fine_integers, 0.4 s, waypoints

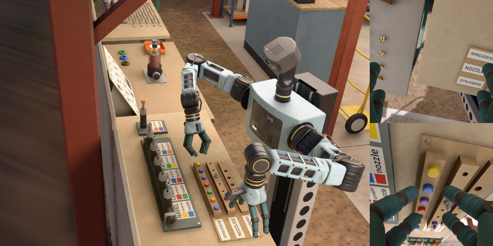R 340 -124 980, 1 48 -88, -100 2 0, 27, tips 18 -22 132, 19 21 131, -19 21 131, -19 -21 131. L 462 400 1127, 0 0 -100, 0 -100 0, 112, tips 19 66 131, 19 -66 131, -19 -66 131, -19 66 131. Base. Camera 1113 1166 2076, -40 -74 -54, -89 45 5
34015,-12378,98012,-19156,19615,4858,2655,1822,-2168,13152,1857,2107,13109,-1857,2106,13110,-1857,-2091,13115,46171,39980,112665,-31416,-16,34,11170,1857,6610,13104,1857,-6607,13105,-1857,-6607,13105,-1857,6613,13102,0,0,0

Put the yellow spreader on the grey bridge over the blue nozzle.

33739,-10858,93084,-19102,19615,5000,2702,1826,-2189,13157,1857,2143,13118,-1857,2143,13119,-1857,-2130,13124,46265,40074,112584,-31413,-19,35,11170,1857,6610,13104,1857,-6607,13105,-1857,-6607,13105,-1857,6614,13101,-3,-6,-2
